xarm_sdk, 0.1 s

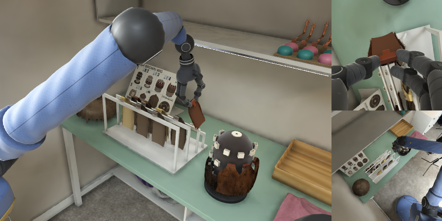R 576 -810 352, 17 -20 -97, -59 77 -26, 20, tips 0 -22 176, 15 24 179, -15 17 176. Base. Camera -482 -799 850, 88 9 -47, 12 -99 5
arm.set_servo_cartesian([575.6, -810.0, 351.7, -165.0, 0.7, -142.2])
arm.set_gripper_position(110)
arm.move_thumb(0.0, -21.7, 176.0)
arm.move_index(15.2, 23.8, 178.6)
arm.move_middle(-15.2, 17.4, 175.8)
base.move(0.0, 0.0, 0.0)

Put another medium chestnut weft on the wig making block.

arm.set_servo_cartesian([517.7, -807.9, 337.4, -168.0, -3.3, -128.4])
arm.set_gripper_position(28)
arm.move_thumb(0.0, -16.0, 173.9)
arm.move_index(15.2, 14.6, 175.9)
arm.move_middle(-15.2, 17.9, 176.3)
